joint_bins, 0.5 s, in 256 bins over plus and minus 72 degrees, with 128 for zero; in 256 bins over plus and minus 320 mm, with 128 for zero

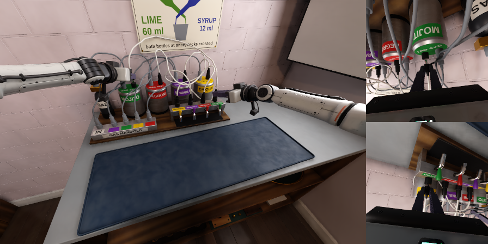R joints 84 47 -95 68 110 -15 -22, 765 -252 132, 81 42 -40, -46 89 0, 16. L joints 105 27 -117 66 56 -23 62, 812 174 222, 89 -19 -41, 21 98 0, 16. Torso joints 313. Base. Camera 153 -9 472, 76 -8 -65, -11 -99 0

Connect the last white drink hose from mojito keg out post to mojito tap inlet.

128 128 128 128 128 128 128 0 126 128 128 127 128 129 128 0 128 128 128 128
